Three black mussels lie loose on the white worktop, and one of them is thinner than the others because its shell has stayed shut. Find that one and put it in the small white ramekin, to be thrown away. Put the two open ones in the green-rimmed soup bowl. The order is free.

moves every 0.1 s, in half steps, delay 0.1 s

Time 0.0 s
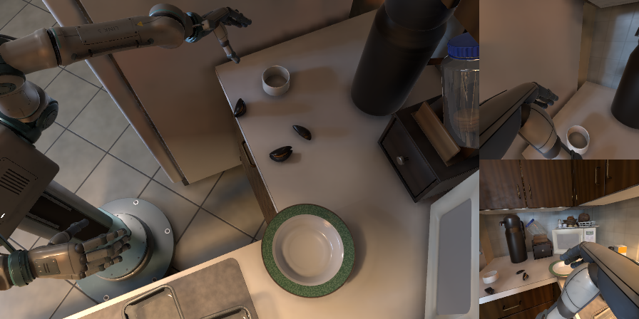C566 R418677289542563565591469471093t515490622i521603619m504605623r487605619l472601598e304658215 L487683412558581491475507403093t515510622i521397619m504395623r487394619l472398598e378627353

hold
Lm500501500
Li498500500m500515501r500508502l500502501
Li496500500m500539494r500536501l501519507
Li495500500m501557477r501558485l504543503
Lm502550466r503560464l508560482
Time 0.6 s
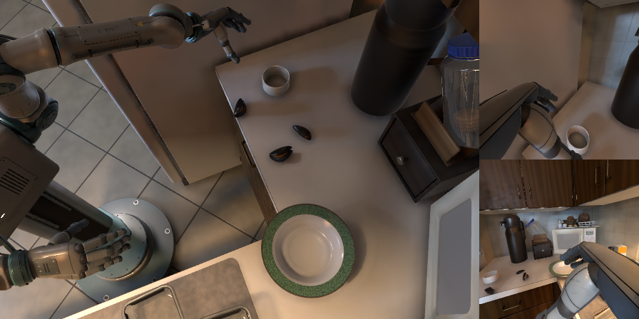C566 R418677289542563565591469471093t515490622i521603619m504605623r487605619l472601598e304658215 L487683412558581491475507403090t515510622i519397619m504413623r487407622l472404601e378627353

Lm502529471r504537462l509548467
Lr503515473
Lm501503494r501502490l502507485
Lt500499500i500501500r500502494l502501495
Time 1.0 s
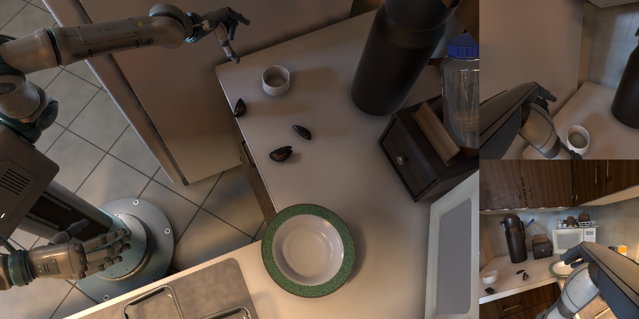C566 R418677289542563565591469471093t515490622i521603619m504605623r487605619l472601598e304658215 L487683412558581491475507403065t515510622i516397619m506463589r491467582l481467574e378627353

L506510493500502500500t500488500i499511503r500501497l501500497
L516526486498506499500t500488500i499510503l501500498
L528546474498510499500t500489500
L536560466498514499500t500488500i500510502
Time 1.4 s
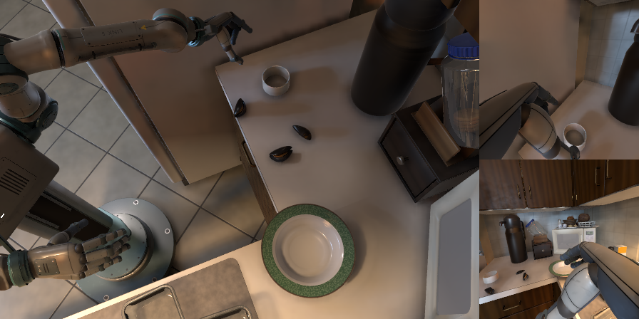C566 R418677289542563565591469471093t515490622i521603619m504605623r487605619l472601598e304658215 L489686410558580488472506404050t515499622i515406621m507463587r491468579l482467571e379627354

L542570459497518497500t500495500i500501500m500500499
L547578455495520497500t500489500i500512502m500501497r500501497l501501499
L547580455494520498500t500500499i500505501m499500500r500500499l501500500
L547580455496520499500t500501500m500500501
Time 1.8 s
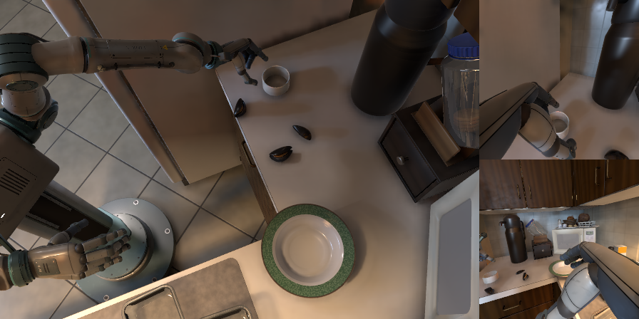C566 R418677289542563565591469471093t515490622i521603619m504605623r487605619l472601598e304658215 L499702400557579478459504409035t515489622i515415623m507464586r491469578l482468570e387630357

L544578458497520497500t500502500i500501500
L543580462496520499500t500499500l500500501
L539574469496520499500t500497500
L533566476496516499500t501487499i501513500m500501498r500501498l501500499
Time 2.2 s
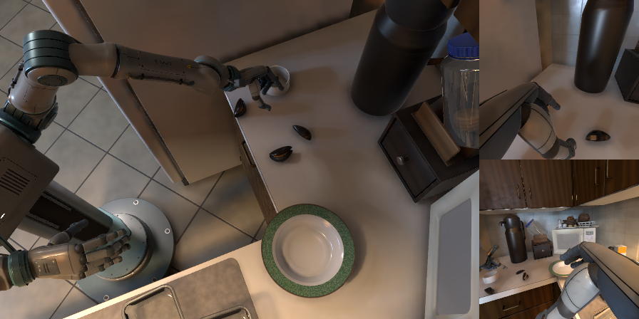C566 R418677289542563565591469471093t515490622i521603619m504605623r487605619l472601598e304658215 L507717392554578469448502415035t515490622i515417623m507464587r491468578l482468570e398636364

L526556482496512499500t501476496i502525498m500502496r500501496l502501496
L520546487496510499500t500501500i500497500m499500500r500501500l500500501
L513530491t499510501i499487500m500499502r500500501
L505514497l500499502
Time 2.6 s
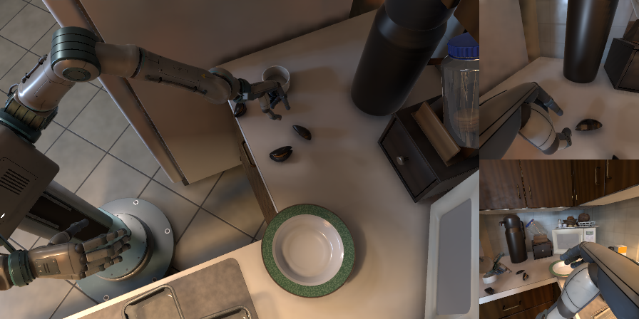C566 R418677289542563565591469471093t515490622i521603619m504605623r487605619l472601598e304658215 L514730387551577462439500421010t516474620i516433623m506465585r492469576l482469568e406643372

Ll501499501
hold
hold
L510506494l500500501
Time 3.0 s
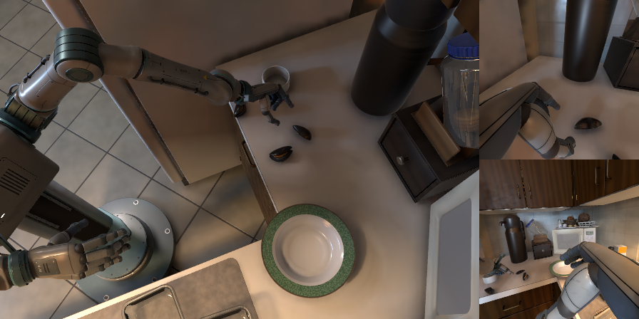C566 R418677289542563565591469471093t515490622i521603619m504605623r487605619l472601598e304658215 L514732387551577461439500421032t515488622i515417623m507464587r492469578l482468570e407645372

L524516486
L534528480
L539534477
L537534479
